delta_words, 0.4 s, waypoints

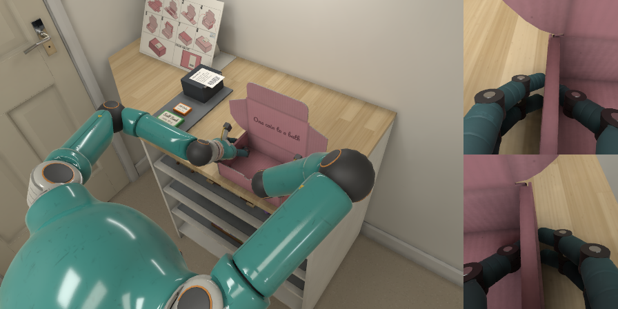R 128 890 692, 49 68 56, 75 0 -66, 5, tips 0 -17 144, 12 3 147, -12 5 143. L -59 883 841, 43 62 66, 82 5 -57, 5, tips 0 20 144, 12 -2 147, -12 -3 144. Base. Camera 913, -7 74 67, 100 10 0

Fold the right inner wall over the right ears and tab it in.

R right 4 down 3 away 7 tipaway 1 tipright 1 close 5t500511496i500487494m500497499 L right 3 down 1 away 5 tipaway 1 close 5t500492497i500510495m500502499 B500500500
